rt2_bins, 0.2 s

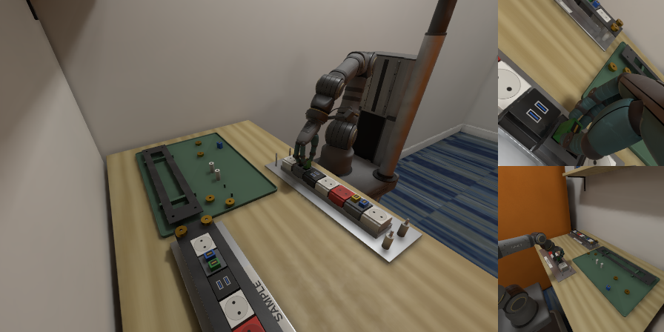R 353 124 80, -7 10 -99, 100 7 -6, 16, tips 13 25 104, 18 53 105, 4 54 106. Base. Camera 790 554 453, -40 -73 -55, -87 50 -3

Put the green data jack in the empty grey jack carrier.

0 129 127 128 128 128 128 252 128 128 128 128 128 128 128 128 128 128 128 128
